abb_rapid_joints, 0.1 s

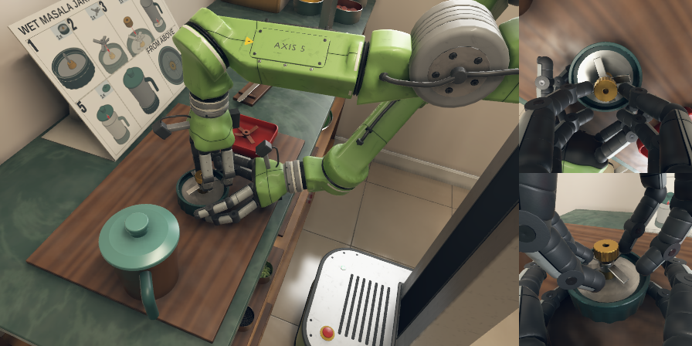R joints -63 2 44 14 66 47 17, 485 245 40, 90 36 -26, 37 -93 -1, 126, tips 18 -73 147, 18 70 148, -18 56 145, -18 -51 146. L joints 6 -25 96 16 34 -105 159, 482 235 76, 0 -1 -100, 65 -76 1, 28, tips 18 22 147, 18 -22 147, -18 -22 146, -18 22 146. Torso joints 824. Base. Camera 262 664 568, 20 -67 -71, -93 -35 7
T_ROB_R: MoveAbsJ [-63.1,1.5,44.2,14.2,65.7,47.4,16.8], vmax, fine, tool0;
T_ROB_R: g_MoveTo 126.1;
T_ROB_R: Set_thumb [18.3,-73.1,147.5];
T_ROB_R: Set_index [18.4,70.5,148.0];
T_ROB_R: Set_middle [-18.4,55.6,145.5];
T_ROB_R: Set_ring [-18.4,-51.3,145.6];
T_ROB_L: MoveAbsJ [5.6,-24.9,96.2,15.9,33.7,-105.4,158.5], vmax, fine, tool0;
T_ROB_L: g_MoveTo 28.1;
T_ROB_L: Set_thumb [17.9,22.0,146.5];
T_ROB_L: Set_index [18.4,-22.1,146.7];
T_ROB_L: Set_middle [-18.4,-22.3,146.4];
T_ROB_L: Set_ring [-18.4,22.3,146.3];
Set_torso [824.2];
Set_base [0.0,0.0,0.0];

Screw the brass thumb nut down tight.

T_ROB_R: MoveAbsJ [-62.9,2.1,43.1,14.0,65.5,47.2,17.3], vmax, fine, tool0;
T_ROB_R: Set_thumb [18.3,-73.0,147.5];
T_ROB_R: Set_index [18.4,70.4,148.0];
T_ROB_R: Set_middle [-18.4,30.6,145.0];
T_ROB_R: Set_ring [-18.4,-27.5,144.5];
T_ROB_L: MoveAbsJ [5.7,-24.4,95.6,15.9,33.7,-105.4,156.9], vmax, fine, tool0;
T_ROB_L: g_MoveTo 20.0;
T_ROB_L: Set_thumb [17.9,17.0,146.5];
T_ROB_L: Set_index [18.4,-17.1,146.7];
T_ROB_L: Set_middle [-18.4,-17.3,146.4];
T_ROB_L: Set_ring [-18.4,18.3,146.3];
Set_base [0.1,0.1,0.0];
